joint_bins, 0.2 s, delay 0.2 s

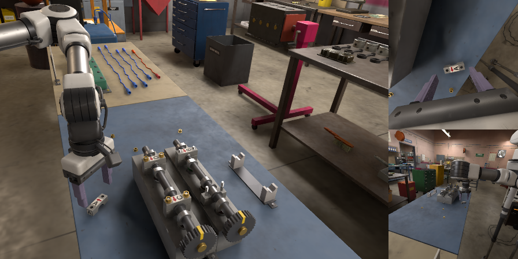R joints -21 95 101 131 93 78 134, 502 -244 55, 0 1 -100, -89 -45 0, 74. Torso joints 629. Base. Camera 357 -744 530, 56 64 -52, 77 -63 6

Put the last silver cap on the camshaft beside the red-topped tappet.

131 125 134 127 134 125 126 171 128 128 128 128
